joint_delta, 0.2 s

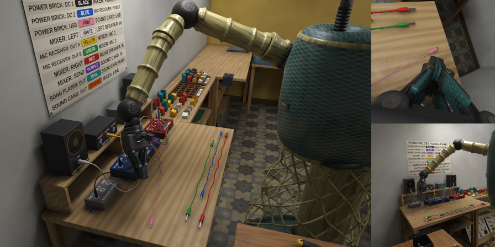R joints 114 10 41 89 -17 -36 81, 765 122 148, -13 50 -86, 84 52 17, 0. Torso joints 667. Base. Camera 737 912 762, -14 -87 -46, -99 15 2

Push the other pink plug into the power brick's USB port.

R473525528505518516486534 B500500500
